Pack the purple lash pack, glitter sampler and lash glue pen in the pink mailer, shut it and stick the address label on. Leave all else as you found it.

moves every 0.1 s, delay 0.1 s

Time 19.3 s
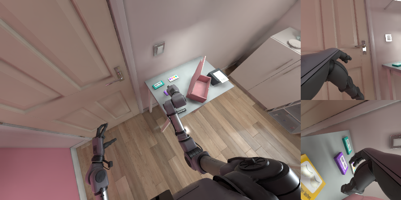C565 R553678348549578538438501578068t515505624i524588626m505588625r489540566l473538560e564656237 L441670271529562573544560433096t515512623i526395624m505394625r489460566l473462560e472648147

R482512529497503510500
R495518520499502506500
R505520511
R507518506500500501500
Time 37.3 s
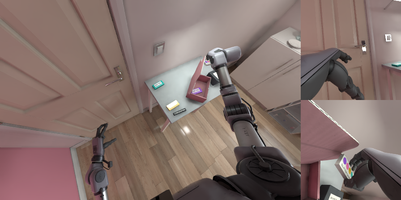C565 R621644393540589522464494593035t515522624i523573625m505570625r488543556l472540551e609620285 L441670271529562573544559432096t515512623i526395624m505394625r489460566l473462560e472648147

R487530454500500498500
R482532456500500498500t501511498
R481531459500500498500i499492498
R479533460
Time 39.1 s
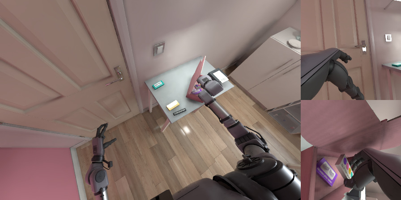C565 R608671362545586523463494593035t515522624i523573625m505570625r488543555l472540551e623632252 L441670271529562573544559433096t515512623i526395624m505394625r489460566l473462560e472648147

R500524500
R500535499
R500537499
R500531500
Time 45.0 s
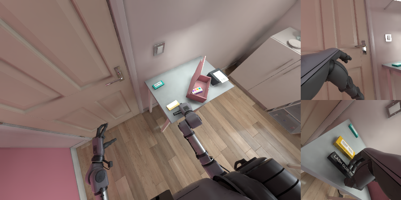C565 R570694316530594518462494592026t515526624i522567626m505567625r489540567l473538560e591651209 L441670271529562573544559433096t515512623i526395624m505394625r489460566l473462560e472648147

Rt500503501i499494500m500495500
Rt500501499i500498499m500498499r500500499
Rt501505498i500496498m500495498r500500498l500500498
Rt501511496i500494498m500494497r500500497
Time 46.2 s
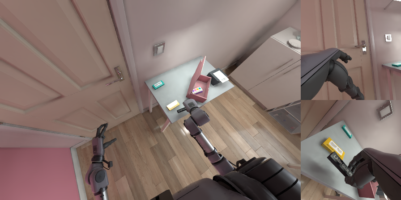C565 R577680318532593519462494592018t515529624i522562625m505562625r488541558l473538554e602648213 L440670271529562573544559432096t515512623i526395624m505394625r489460566l473462560e472648147

R542479527500501496500
R536482534500501496500r500501499l500501498
R533484538499501496500
R530486542
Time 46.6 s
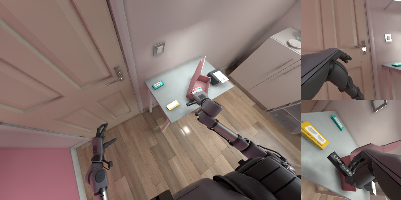C565 R594672330537591518463496593018t515529624i522562626m505562626r488542557l473539552e632627231 L441670271529562573544559432096t515512623i526395624m505394625r489460566l473462560e472648147

R529488545499500499500
R527490548
R525492547500500501500t501510497r500501499l500501499
R523494548501500503500t501511497i500495498m500495498
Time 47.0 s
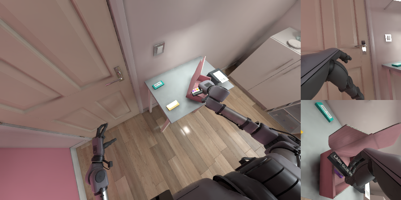C565 R605667346538591516464499593018t515529624i522562626m505562626r488542556l472539551e639614247 L441670271529562573544559433096t515512623i526395624m505394625r489460566l473462560e472648147

R523495549501499503500t501512497i500494498m500494498
R522498548501499504500
R521502547501499504500
R516509537501500503500
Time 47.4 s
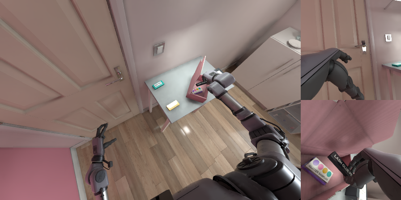C565 R616665369533593517463496593018t515530624i522562625m505562626r488543555l472540550e632619258 L441670271529562573544559433096t515512623i526395624m505394625r489460566l473462560e472648147

R508516521501500502500
R502517508
R500510501
Rt500508498i500496499m500496498
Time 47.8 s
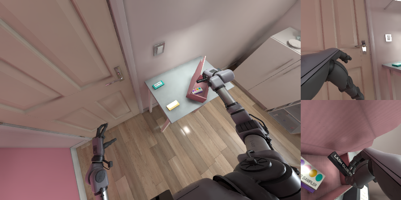C565 R619670377530594517464494593018t515530624i522562625m505562626r488543555l472540550e623625266 L441670271529562573544559433096t515512623i526395624m505394625r489460566l473462560e472648147

hold
R499501500
R499506500
R500514500
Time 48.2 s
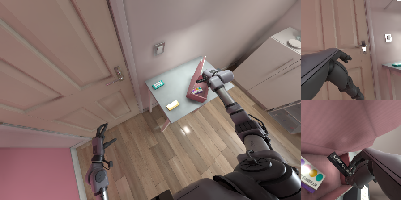C565 R619671377530594518463494593018t515530624i522562625m505562625r488543555l472540550e622625266 L441670271529562573544559433096t515512623i526395624m505394625r489460566l473462560e472648147

R500524500
R500532500
R500535500
R500534500
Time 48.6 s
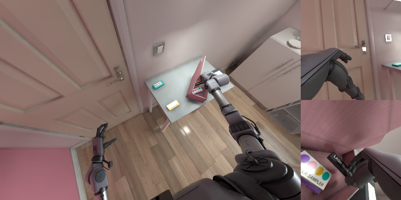C565 R619682377530594518463494593018t515530624i522562625m505562625r488543555l472540550e618630266 L441670271529562573544559433096t515512623i526395624m505394625r489460566l473462560e472648147

R500528500
R500521500
R500512500
R500505499
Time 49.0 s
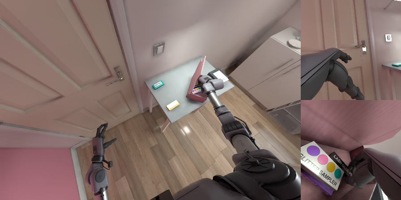C565 R620692377530594518463494593018t515530624i522562625m505562625r488543555l472540550e611634267 L441670271529562573544559433096t515512623i526395624m505394625r489460566l473462560e472648147

hold
R500500500
hold
Rt500504499i500498499m500498499
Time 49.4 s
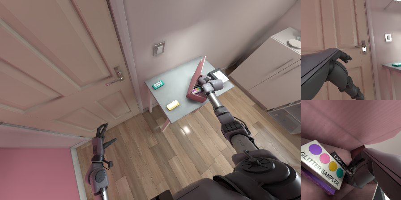C565 R620693377530594518463494593018t515530624i522562625m505562625r488543555l472540550e610634267 L441670271529562573544559433096t515512623i526395624m505394625r489460566l473462560e472648147

Rt501500500i500500501m500499500
Rt500499500i500501500m500501500
Ri500501500
Rt500499500m500501500
Ri500502500m500501500
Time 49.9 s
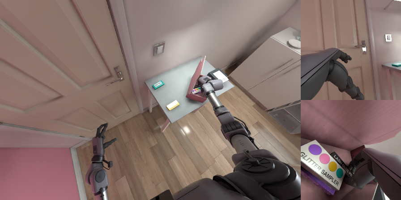C565 R619693377530594518463494593021t515528624i522563626m505563626r488543555l472540550e610634267 L441670271529562573544559433096t515512623i526395624m505394625r489460566l473462560e472648147

Rt500495500i500505500m500505500r500500501
Ri501506500m500506500r500498505l500499504
Rt500497500r500499505l500499505
Rr500499505l500499505
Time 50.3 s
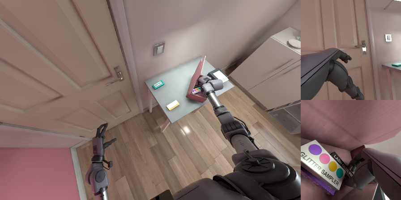C565 R619693377530594518463494593027t515525624i522567626m505566626r488543556l472540550e610634267 L441670271529562573544559433096t515512623i526395624m505394625r489460566l473462560e472648147

R500494500r500499505l500499504
R500484500r500499505l500499504
R500474500r500499504l500499503
R500467500
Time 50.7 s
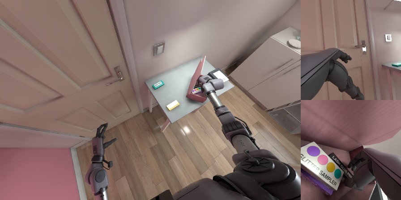C565 R619691377530594518463494593032t515523624i523570626m505570626r489541563l473539557e612633267 L441670271529562573544559432096t515512623i526395624m505394625r489460566l473462560e472648147

R500463500
R500462500
R498465495499503500500
R494471486498510500500
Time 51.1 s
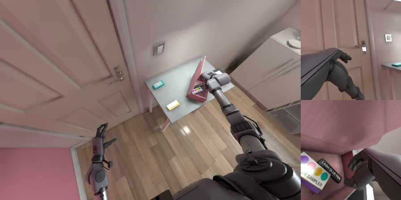C565 R619675377531594518463494593032t515523624i523570626m505570626r489540566l473538559e620628265 L441670271529562573544559432096t515512623i526395624m505394625r489460566l473462560e472648147

R490479478498515499500
R489487473498517499500
R489493472498518499500
R489495470498519499500
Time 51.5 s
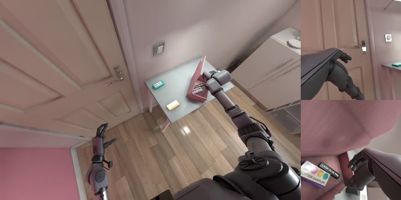C565 R616666369534594510480496598032t515523624i523570626m505570626r489540566l473538559e625626261 L441670271529562573544559432096t515512623i526395624m505394625r489460566l473462560e472648147

R489497470498519499500
R489499470498518499500
R489500470498518499500
R490502470498518499500
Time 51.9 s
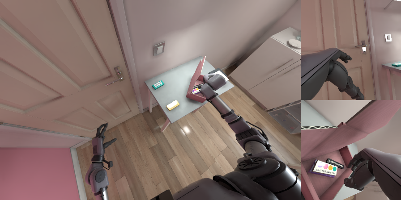C565 R612664356536593499507498600032t515523624i523570626m505570626r489540566l473538559e623630257 L441670271529562573544559432096t515512623i526395624m505394625r489460566l473462560e472648147

R490506470498519499500
R490511471499518499500
R492516476499514499500
R495520486499508500500
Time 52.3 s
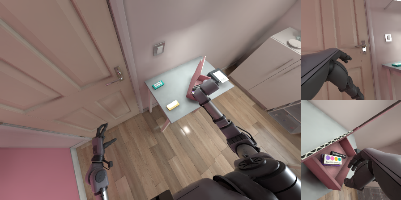C565 R608666343535593489533499595032t515523624i523570626m505570626r489540566l473538559e614638252 L441670271529562573544559433096t515512623i526395624m505394625r489460566l473462560e472648147

R498517495499503500500
hold
R500502500
hold
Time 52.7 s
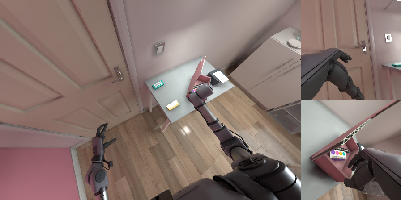C565 R606672339535593485540500592032t515523624i523570626m505570626r489540566l473538559e609643249 L441670271529562573544559433096t515512623i526395624m505394625r489460566l473462560e472648147

hold
R499506501t500501500i500499500
R499511501
R499515500
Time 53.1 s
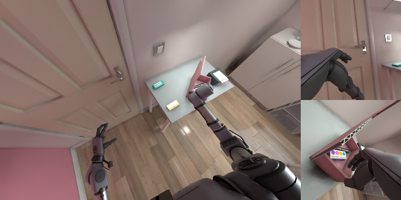C565 R606673340535593485539500592032t515523624i523570626m505570626r489540566l473538559e609643249 L441670271529562573544559433096t515512623i526395624m505394625r489460566l473462560e472648147

R500514500
R500514500
R500512500
R500508500
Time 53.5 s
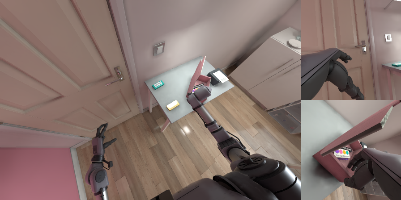C565 R606679340535593485539500592031t515524624i522569626m505570626r489540566l473538559e606645248 L441670271529562573544559433096t515512623i526395624m505394625r489460566l473462560e472648147

hold
hold
hold
Rt500503500i500496500m500496500
Rt500504500i499494500m500494500
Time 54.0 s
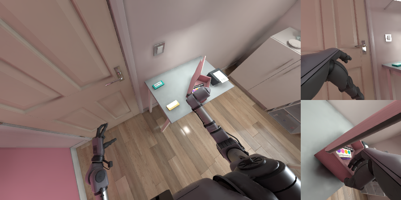C565 R606681340535593485539500592031t515524624i522569626m505570626r489540566l473538559e605645247 L441670271529562573544559433096t515512623i526395624m505394625r489460566l473462560e472648147

Rt500504500i499494500m500494500
Rt500504500i499494499m500494499
Rt500504500i499494499m500494499
Rt500504500i499495500m500495500
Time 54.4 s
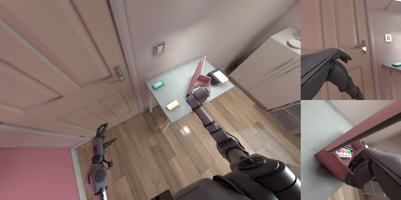C565 R606681340535593485539500592021t515528624i522563626m505564626r489540566l473538559e606645247 L441670271529562573544559433096t515512623i526395624m505394625r489460566l473462560e472648147

Rt500504500i500496500m500496500
Rt500504500i500496500m500495500
Rt500504500i500495500m500495500
Rt500499500i500496500m500495500
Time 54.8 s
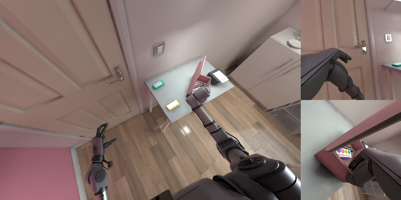C565 R606681340535593485539500592010t515533624i521557625m505558625r489540566l473538559e606645247 L441670271529562573544559433096t515512623i526395624m505394625r489460566l473462560e472648147

Rt500504499i500499499m500499499
Rt501513496i500496498m500496497r500500498l500500499
Rt502521493i499493497m500494496r500500497l500500497
Rt502520493i499491497m500492496
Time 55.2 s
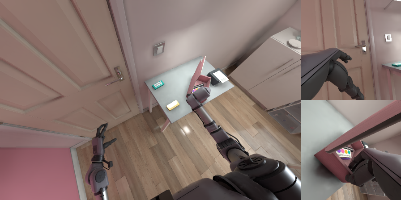C565 R606681340535593485539500592007t515534624i521555625m505555625r489540566l473538559e606645247 L441670271529562573544559432096t515512623i526395624m505394625r489460566l473462560e472648147

R498500502500502500500t502519493i499490496m500491495r500500497
R493500504500506500500m500490495r500500497l500500498
R486500508500510500500t503519493l500500498
R482500510500513500500m500491496r500500497l500500498
